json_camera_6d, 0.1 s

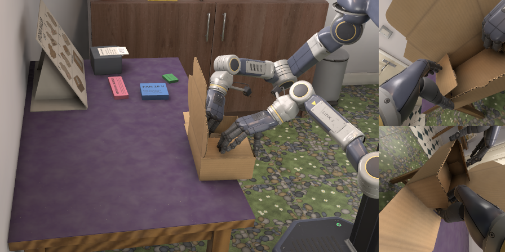R 42 21 1643, -52 77 36, 12 49 -86, 0, tips 14 41 123, 22 55 126, 5 53 124, -13 50 121, -27 50 109. L 141 66 1457, -32 86 40, 93 19 33, 96, tips 14 9 124, 22 -102 125, 4 -102 126, -13 -103 122, -27 -98 105. Base. Camera 876, 7 -86 -51
{"right": {"position": [0.042, 0.021, 1.643], "rotation": [0.843, 0.409, 0.349, 0.122, 0.488, -0.864], "gripper": 0.000, "thumb": [0.014, 0.041, 0.123], "index": [0.022, 0.055, 0.126], "middle": [0.005, 0.053, 0.124], "ring": [-0.013, 0.050, 0.121], "little": [-0.027, 0.050, 0.109]}, "left": {"position": [0.141, 0.066, 1.457], "rotation": [-0.207, -0.471, 0.857, 0.926, 0.189, 0.327], "gripper": 0.096, "thumb": [0.014, 0.009, 0.124], "index": [0.022, -0.102, 0.125], "middle": [0.004, -0.102, 0.126], "ring": [-0.013, -0.103, 0.122], "little": [-0.027, -0.098, 0.105]}, "base": [0.000, 0.000, 0.000]}

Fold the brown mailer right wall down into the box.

{"right": {"position": [0.044, 0.018, 1.639], "rotation": [0.844, 0.410, 0.346, 0.112, 0.496, -0.861], "gripper": 0.000, "thumb": [0.019, 0.070, 0.109], "index": [0.020, 0.039, 0.119], "middle": [0.005, 0.047, 0.121], "ring": [-0.012, 0.047, 0.120], "little": [-0.027, 0.051, 0.109]}, "left": {"position": [0.140, 0.071, 1.460], "rotation": [-0.202, -0.466, 0.862, 0.930, 0.183, 0.317], "gripper": 0.081, "thumb": [0.016, 0.006, 0.125], "index": [0.024, -0.100, 0.126], "middle": [0.004, -0.101, 0.126], "ring": [-0.013, -0.102, 0.122], "little": [-0.028, -0.101, 0.104]}, "base": [0.000, 0.000, 0.000]}
